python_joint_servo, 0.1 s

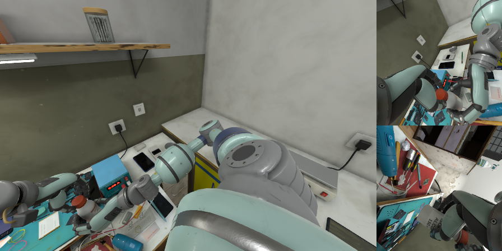R joints 49 55 -88 126 -17 -24 -15, 476 -66 164, 94 22 -27, -27 95 -18, 41, tips 16 16 124, 21 73 125, 4 71 125, -12 69 122. L joints 95 23 -102 109 -109 47 -146, 481 -64 240, 0 1 -100, -50 87 1, 27, tips 14 -26 125, 24 -67 126, 6 -68 126, -10 -40 66. Torso joints 467. Camera 96 -76 651, 42 -71 -56, -85 -52 1
right.servo_j([0.851, 0.958, -1.536, 2.208, -0.299, -0.414, -0.254])
right.gripper.move(0.041)
right.move_thumb(0.016, 0.016, 0.124)
right.move_index(0.021, 0.073, 0.125)
right.move_middle(0.004, 0.071, 0.125)
right.move_ring(-0.012, 0.069, 0.122)
left.servo_j([1.656, 0.408, -1.775, 1.895, -1.909, 0.821, -2.552])
left.gripper.move(0.027)
left.move_thumb(0.014, -0.026, 0.125)
left.move_index(0.024, -0.067, 0.126)
left.move_middle(0.006, -0.068, 0.126)
left.move_ring(-0.010, -0.040, 0.066)
torso.move(0.467)

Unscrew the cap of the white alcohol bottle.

right.servo_j([0.841, 0.957, -1.530, 2.202, -0.310, -0.410, -0.251])
right.gripper.move(0.026)
right.move_thumb(0.016, 0.046, 0.117)
right.move_index(0.020, 0.056, 0.121)
right.move_middle(0.004, 0.063, 0.123)
right.move_ring(-0.012, 0.064, 0.121)
left.servo_j([1.624, 0.384, -1.745, 1.954, -2.121, 0.992, -2.178])
left.gripper.move(0.009)
left.move_thumb(0.017, -0.046, 0.119)
left.move_index(0.022, -0.058, 0.123)
left.move_middle(0.005, -0.055, 0.121)
left.move_ring(-0.010, -0.040, 0.063)
torso.move(0.471)
